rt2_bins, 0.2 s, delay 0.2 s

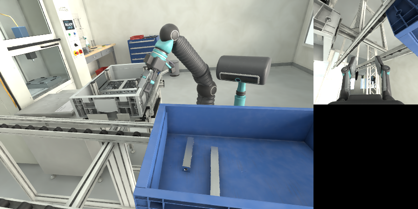R 377 -31 1084, 59 -12 -80, 12 99 -6, 50. Camera 691 541 1330, -48 -75 -46, -80 58 -11

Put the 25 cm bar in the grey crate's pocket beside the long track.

0 128 167 127 128 129 144 122
